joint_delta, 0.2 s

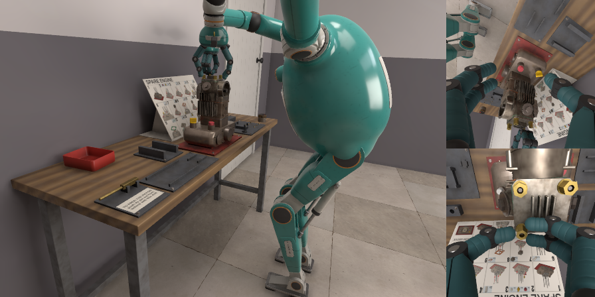R joints 127 29 -82 83 107 -87 -9, 460 79 976, 0 0 -100, -1 100 0, 11, tips 0 -15 129, 12 13 130, -12 14 131. L joints 94 125 -61 135 123 -72 -121, 327 326 1003, 11 -24 -97, 91 42 0, 63, tips 0 41 145, 12 -39 147, -12 -39 147. Torso joints 416. Base. Camera -89 1158 1063, 38 -86 -33, -91 -42 4

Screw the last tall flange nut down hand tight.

R480499524498480481196501t500500500i500500500m500500500 L498499498500498502500501t500500500i500499500m500500500 T501 B500500500
